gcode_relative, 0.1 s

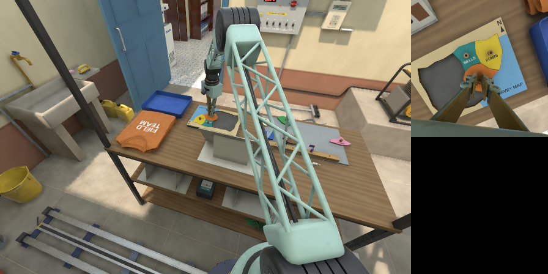R 1004 -150 50, 0 0 -100, 94 35 0, 14. Base. Camera 57 186 826, 67 -21 -71, -30 -95 0

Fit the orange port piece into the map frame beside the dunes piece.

G91 G1 X0.0 Y0.0 Z0.0 A0.0 B0.0 C0.0 S32.0
